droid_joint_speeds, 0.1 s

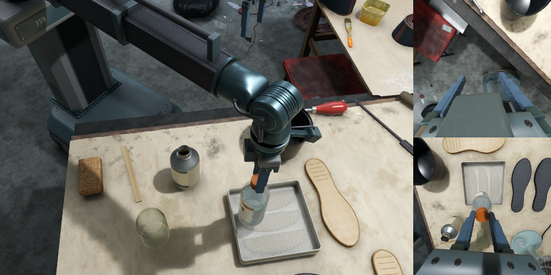R joints 4 202 212 0 -90 137, 864 -227 239, 0 0 -100, 62 -78 0, 31. L joints 5 40 79 0 -90 -5, 568 216 240, 0 0 -100, 0 -100 0, 80. Torso joints 584. Camera 992 -580 894, -35 47 -81, 80 60 0

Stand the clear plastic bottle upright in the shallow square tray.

[-0.11, 0.063, 0.063, 0.00, 0.00, 0.11, 1.00, 0.00, 0.000, 0.000, 0.00, 0.00, 0.00, 0.00, 0.000]
